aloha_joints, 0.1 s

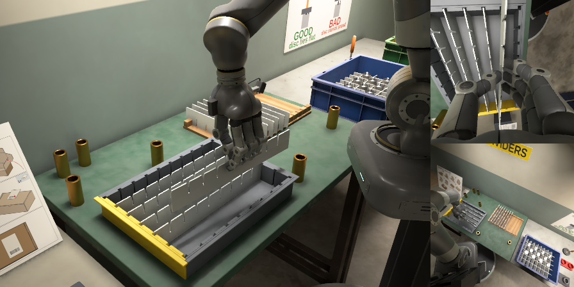R joints 18 9 21 127 -16 59 -149, 431 27 1004, -11 6 -99, -71 70 12, 0, tips 0 -11 175, 30 8 178, 0 9 177, -30 9 178. Torso joints 768. Base. Camera 433 822 1501, 5 -86 -51, -100 -7 2
[0.321, 0.161, 0.373, 2.210, -0.275, 1.038, -2.593, 0.00, 0.000, -0.011, 0.175, 0.030, 0.008, 0.178, 0.000, 0.009, 0.177, -0.030, 0.009, 0.178, 0.768, 0.000, 0.000, 0.000]

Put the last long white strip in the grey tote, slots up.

[0.262, 0.201, 0.411, 2.183, -0.291, 1.019, -2.557, 0.00, 0.000, 0.010, 0.164, 0.030, -0.004, 0.172, 0.000, -0.002, 0.172, -0.030, -0.002, 0.173, 0.768, 0.000, 0.000, 0.000]
